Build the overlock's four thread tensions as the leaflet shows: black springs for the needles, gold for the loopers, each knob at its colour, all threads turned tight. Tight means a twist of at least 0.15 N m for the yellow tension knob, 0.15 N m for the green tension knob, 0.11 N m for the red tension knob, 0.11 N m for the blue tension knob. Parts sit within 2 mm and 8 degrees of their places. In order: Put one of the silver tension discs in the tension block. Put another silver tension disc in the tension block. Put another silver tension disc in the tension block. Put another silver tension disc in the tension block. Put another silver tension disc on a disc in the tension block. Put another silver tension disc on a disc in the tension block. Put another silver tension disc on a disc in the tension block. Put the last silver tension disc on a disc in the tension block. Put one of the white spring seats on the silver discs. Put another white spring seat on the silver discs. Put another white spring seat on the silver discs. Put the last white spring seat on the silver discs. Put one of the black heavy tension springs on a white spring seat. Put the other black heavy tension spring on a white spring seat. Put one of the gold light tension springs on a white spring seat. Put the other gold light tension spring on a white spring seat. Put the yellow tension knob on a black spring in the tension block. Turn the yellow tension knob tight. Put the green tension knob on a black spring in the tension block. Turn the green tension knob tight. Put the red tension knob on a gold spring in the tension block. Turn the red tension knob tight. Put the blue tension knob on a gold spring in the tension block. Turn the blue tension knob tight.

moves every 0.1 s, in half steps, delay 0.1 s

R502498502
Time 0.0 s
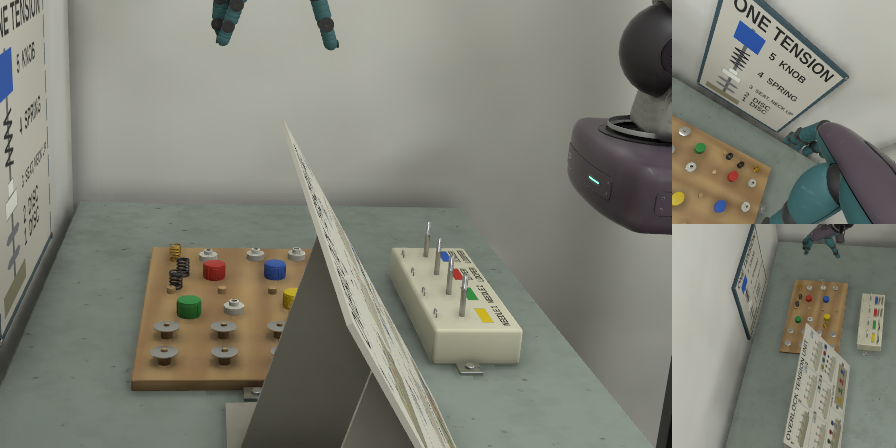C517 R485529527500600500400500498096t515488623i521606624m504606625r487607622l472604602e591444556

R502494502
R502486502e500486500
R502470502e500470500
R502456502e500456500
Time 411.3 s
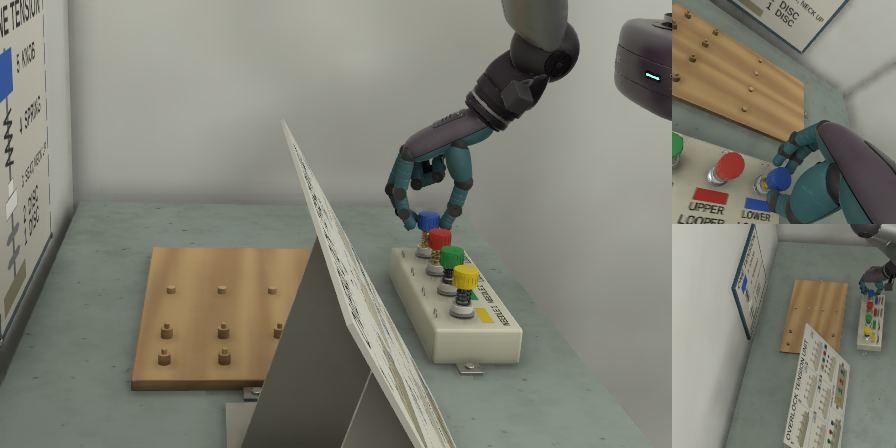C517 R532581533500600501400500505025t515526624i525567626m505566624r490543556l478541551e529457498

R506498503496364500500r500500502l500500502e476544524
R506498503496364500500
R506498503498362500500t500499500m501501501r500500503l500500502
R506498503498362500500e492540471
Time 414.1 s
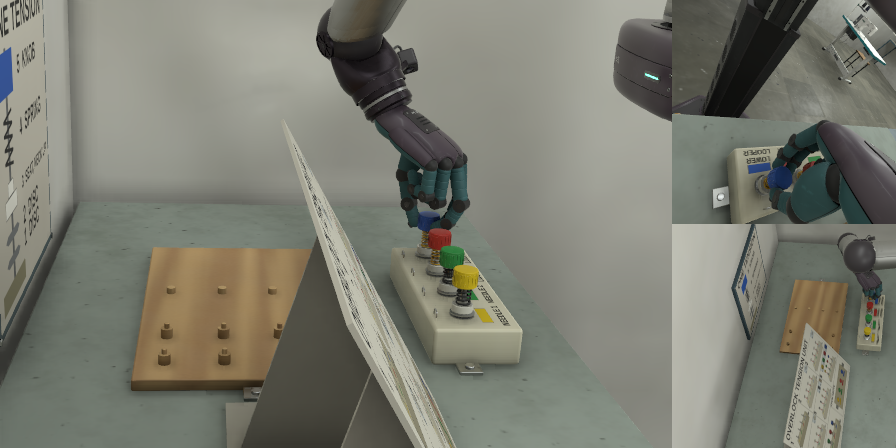C517 R532581533500600500573500432016t513531624i523562625m506561624r490540563l479539557e526474486

R504496502500636502500r500500497l500500498e479476578
R504496502500636500500r500500497l500500498
R504498500498636500500r500500497l500500498
R504498500498636500500e498468550
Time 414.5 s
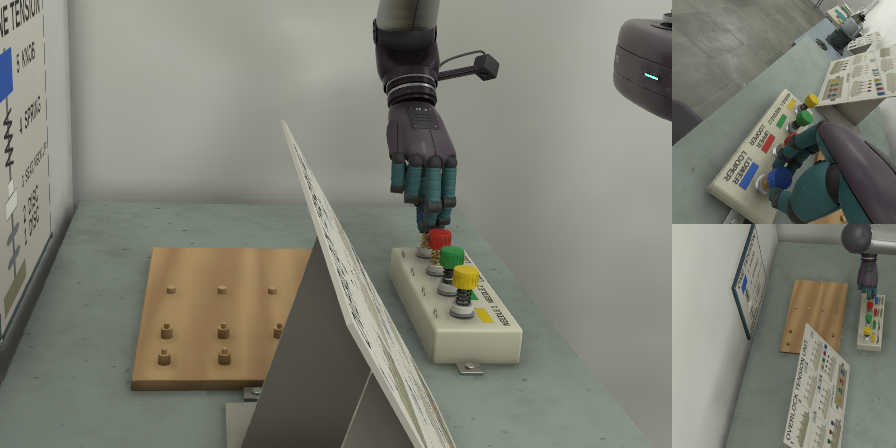C517 R532581533500600500498500400015t513530624i523562625m505561624r490540560l479540554e523469499

R504498500500636500500t505521493r500501498l500501498
R504498500500636500500e508464519
R504496500500636500500
R504496500500636500500m500492497r499501499l500501499
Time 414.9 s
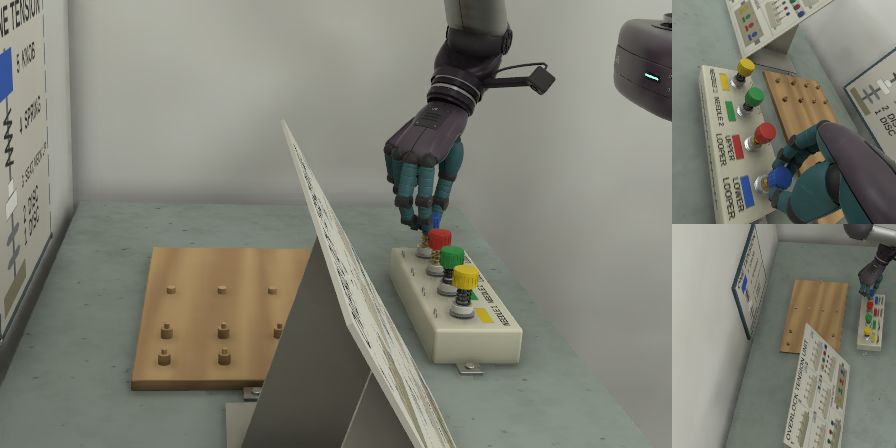C517 R532581533500600500425500434015t514530624i523562625m505560624r491541557l478541552e524463504

R504496498500636500500e525458466
R504496498502632500500
R504496500502630500500r500502499
R504496500502628500500
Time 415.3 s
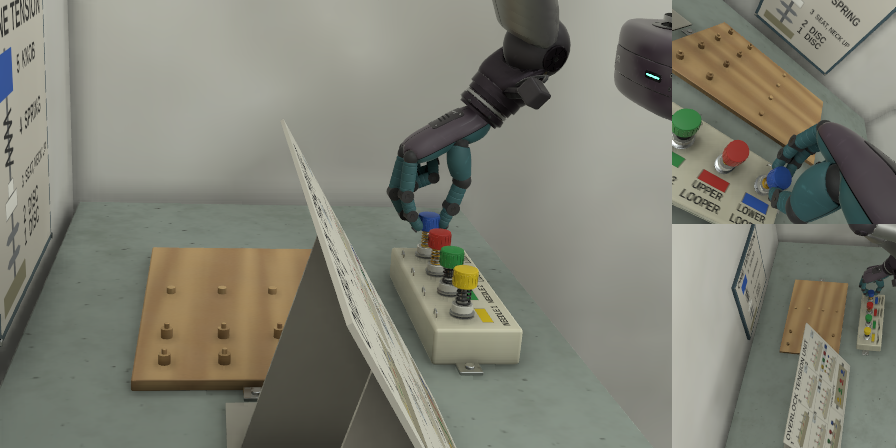C517 R532581534500600500401500510015t514530624i523561625m506560625r490542557l478542551e529456497

R504496500502626500500e567452403
R504496500500616500500
R504496498500604500500t503523492m500494497
R504498500500594500500
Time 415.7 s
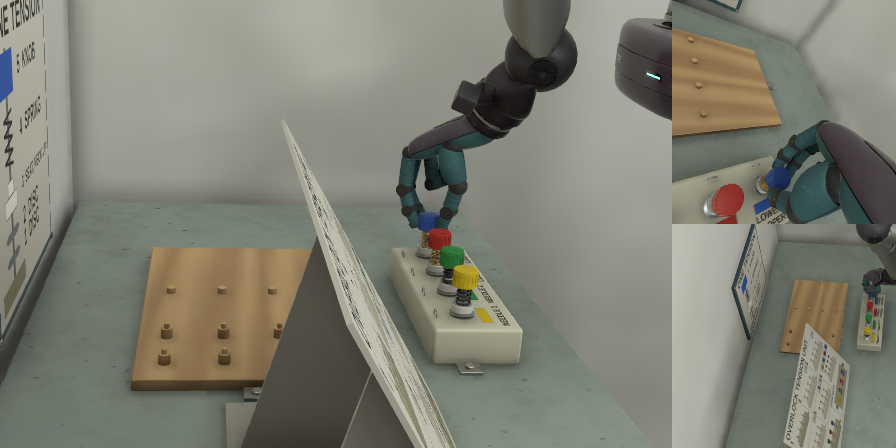C517 R532581534500600500434500575015t515530624i523561625m506559624r490543556l478542551e540449481

R502498496500570500500
R500498496498540502500
hold
Rt503520493i498487495
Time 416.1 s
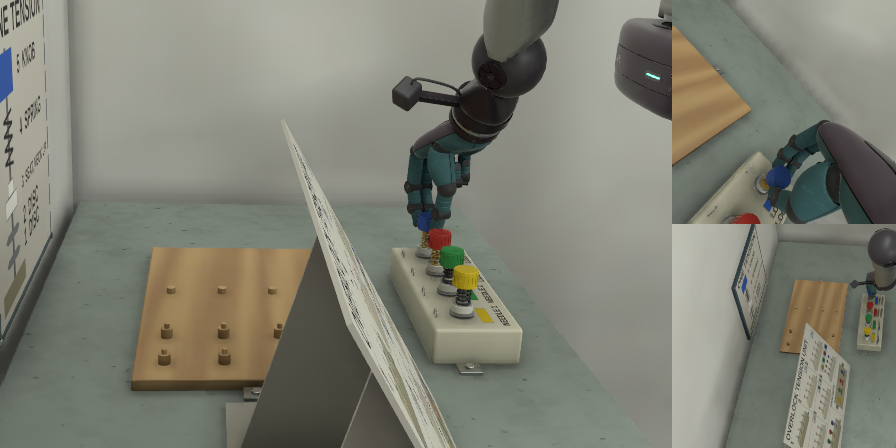C517 R533581533500600500467500594015t515531624i523563626m506561625r490543556l478542551e549452467

hold
Rm500493497
R502498502500496500500t502510498i499494499m500497499
R502498502500488500500t500499500i500500501m500501500
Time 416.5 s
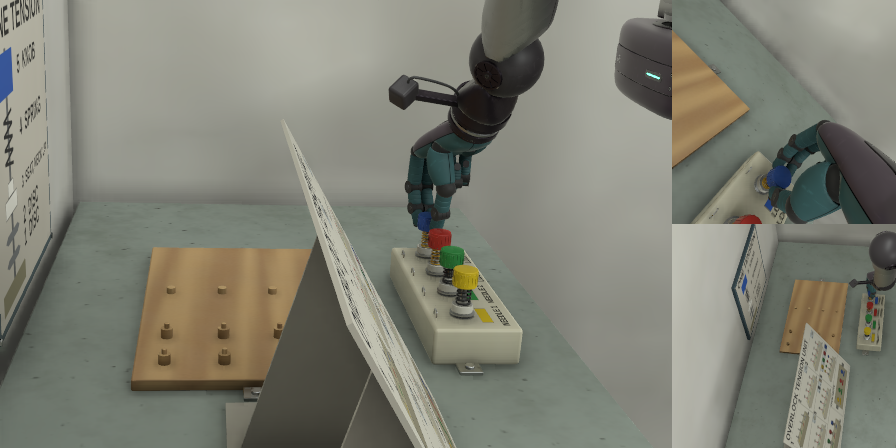C517 R533581533500600500468500595015t515531624i523562625m506561625r490543556l478542551e549452467

R502498504500466498500t500498500i500502500m500502500
R502498504500438498500t500496500i500504500m500504500
R500498502500414500500i500503499
R500498498498398502500
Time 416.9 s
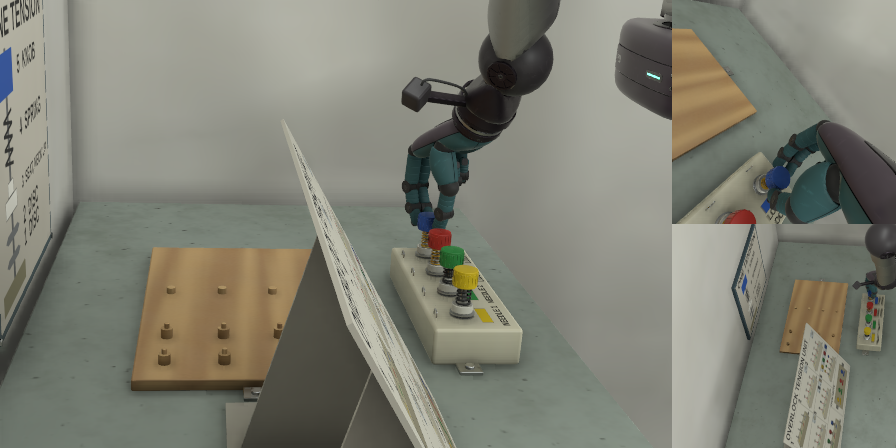C517 R533581534501600501451500587021t515527624i523565626m506563625r490543556l478542551e543449476

R500500496496388502500e437530597
R502500496496380500500t499501499
R506500497496374500500
R506500499496370502500e451548574
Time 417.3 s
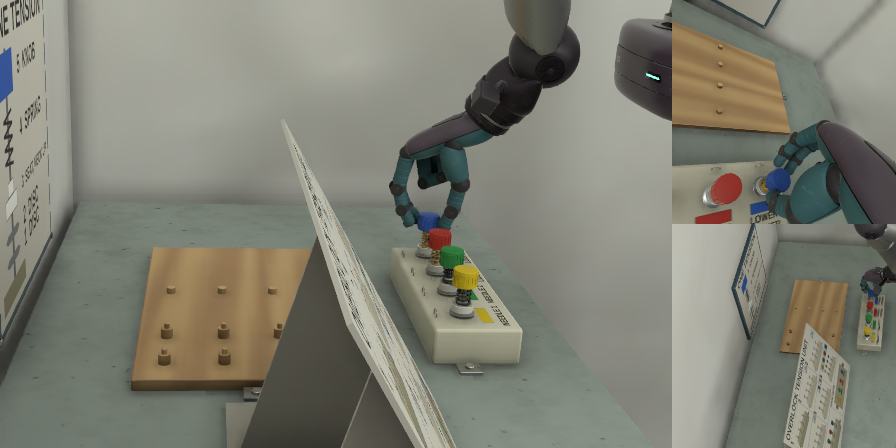C517 R532581533500600501404500529025t515526624i523567625m506565625r490543556l478542551e530454498

R506500501498368502500
R506500503498366500500i500501500m500501500r500499502l500499501
R506500503498366500500e480540520
R506500505498364500500t500501501l500500501
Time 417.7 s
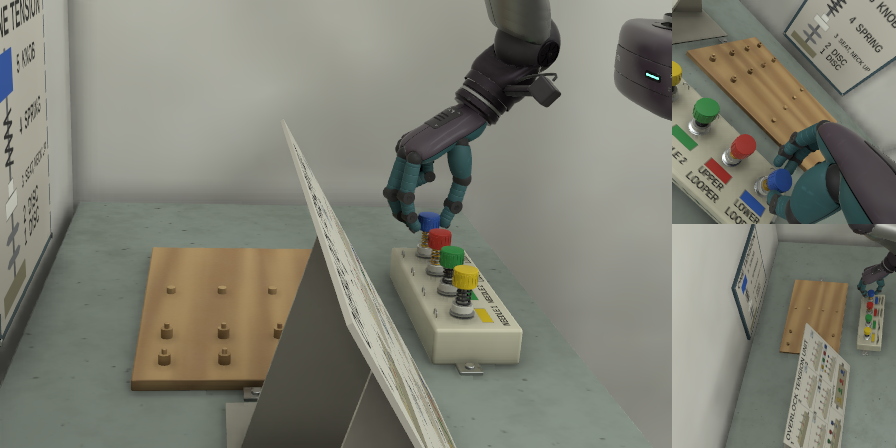C517 R532581533500600500413500451025t514526624i524567625m506566625r490542557l478541552e525462505

R506500505500364500500r500500501l501500502
R504500504500364500500r500500502l501499502e493538465
R502500504500364500500l501499502
R502500502500364498500r500500502
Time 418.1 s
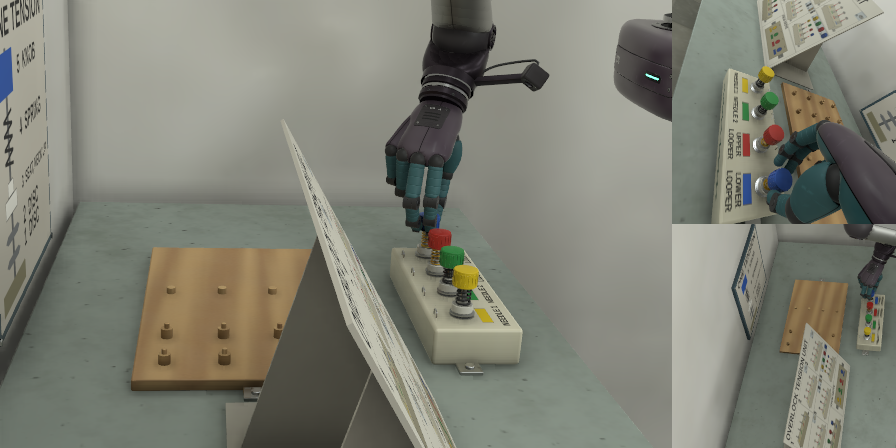C517 R532581533499600500478500402025t514527625i524568625m506566625r490542559l479540554e523468500

R502498502500366500500m500501500r500500502l500499502
R502498502500366500500l500499503e519526419
R500500502500366500500r500500502
R500500502502364500500r500500502
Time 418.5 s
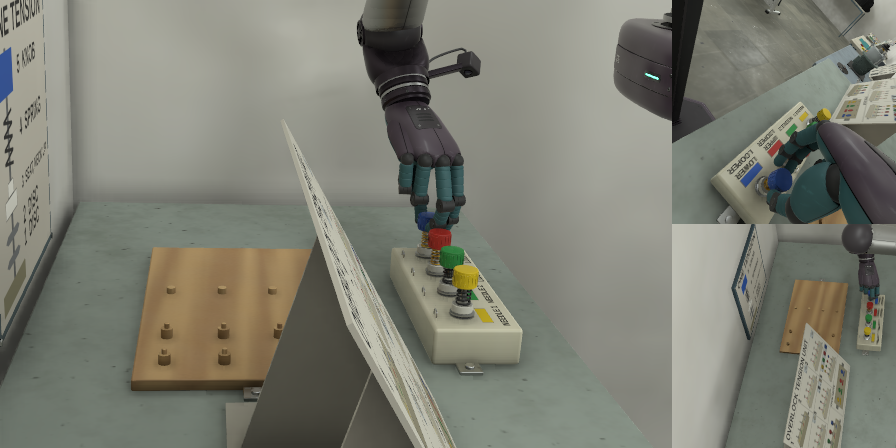C517 R533581533500600499558500418025t515527625i524568625m506567625r490542561l478539557e526472488

R500500500502364500500r500500502l501500502
R500500500502364500500
R500500500500366500500r500499501l500500501e567508393
R500500502500390500500
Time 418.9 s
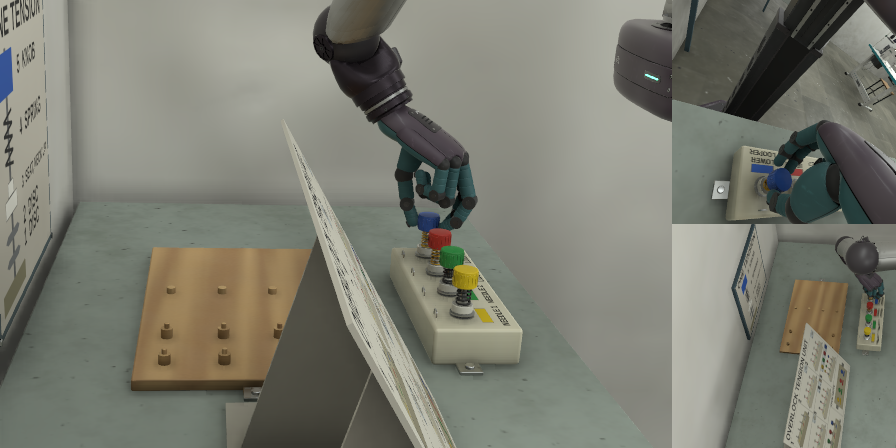C517 R532581533500600500599500488026t515527625i524568625m506567625r490542564l479539559e536474470

R500498502500434500500r500499501
R502500502502474500500
R502500502r500499501
hold
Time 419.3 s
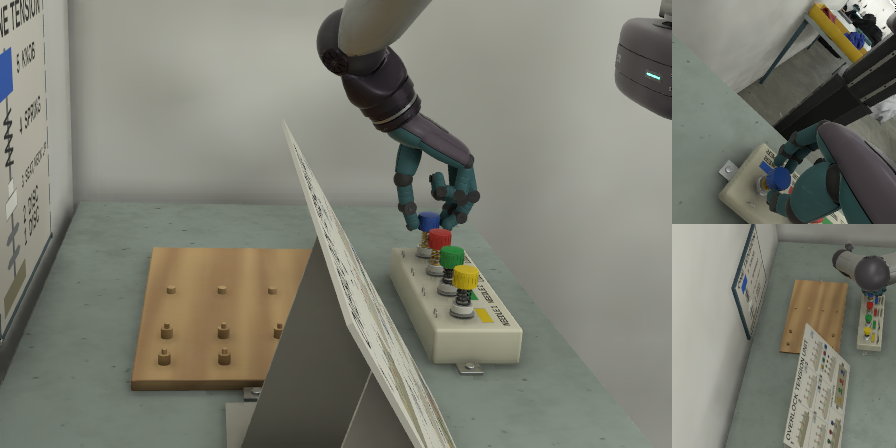C517 R532581533500600499596500527026t515527625i524568625m506567625r490541565l478539559e541474464

Rr500500501
R502498502500504500500t500506500i500495500m501496500l501500501
R502498502500512500500
R502500502500540500500t500501500i500495500m500496501
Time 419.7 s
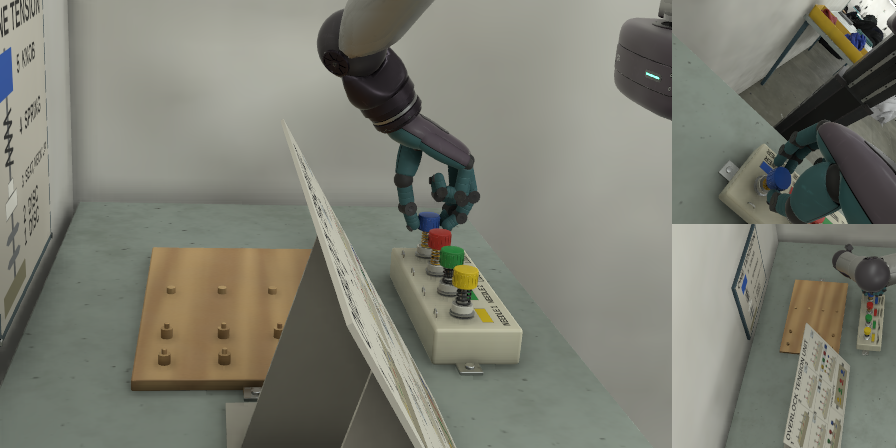C517 R532581533500600500596500527024t515527625i524567625m506566625r490540566l479539559e541474464

R502500502500580500500i500495500m500496500
R502500502500612500500t501508498i500498499m500499499
R500500502498630502500t503519495i499496498m500496497r500500498l500500498
R502500502498634502500t504525492i498493497m499491496r500500497l500500497
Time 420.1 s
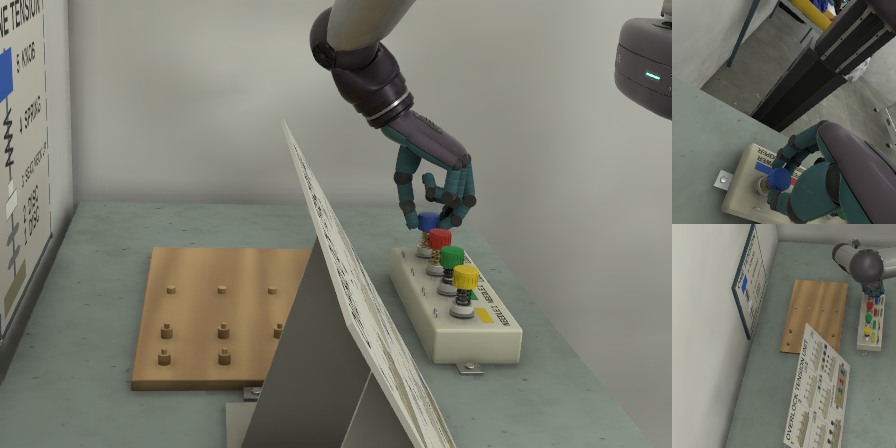C517 R532581533500600501599500486019t514528625i524561625m507563625r490540566l479539560e534475472

R504498502498636500500t504524492i498491497m499490496l501500497e455488599
R504498500498636500500i498490497m499489496r500500497l501501497
R504498500498634500500m500490496r500500497
R504498500498634502500l500500498e483476575
